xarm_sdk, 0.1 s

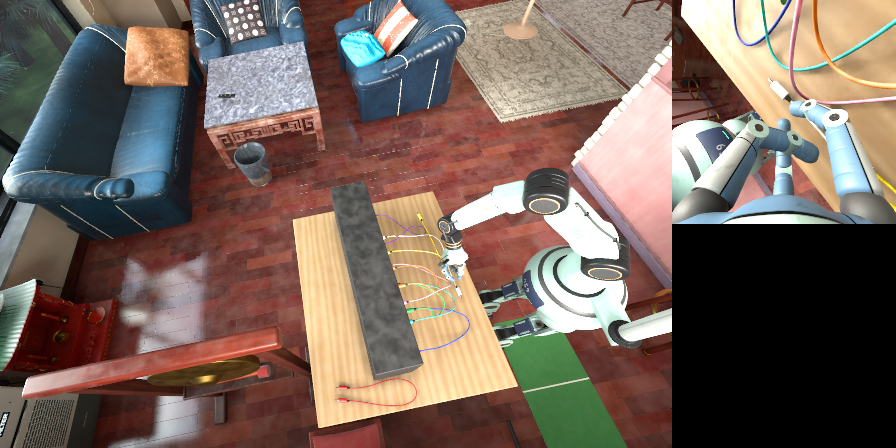R 377 -56 48, -14 59 -80, 18 -78 -60, 23, tips 0 28 103, 13 8 147, -13 7 147. Base. Camera 785 353 1254, 5 -51 -86, -99 6 -9
arm.set_servo_cartesian([377.3, -55.9, 48.2, -142.9, 0.1, 12.9])
arm.set_gripper_position(139)
arm.move_thumb(0.0, 28.2, 102.8)
arm.move_index(13.1, 8.1, 146.9)
arm.move_middle(-13.5, 7.3, 146.6)
base.move(0.0, 0.0, 0.0)

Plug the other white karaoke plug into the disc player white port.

arm.set_servo_cartesian([376.8, -51.9, 46.8, -142.9, 0.1, 12.2])
arm.set_gripper_position(140)
arm.move_thumb(0.0, 28.1, 102.8)
arm.move_index(13.2, 8.1, 146.9)
arm.move_middle(-13.6, 7.3, 146.6)
base.move(0.1, 0.0, 0.0)
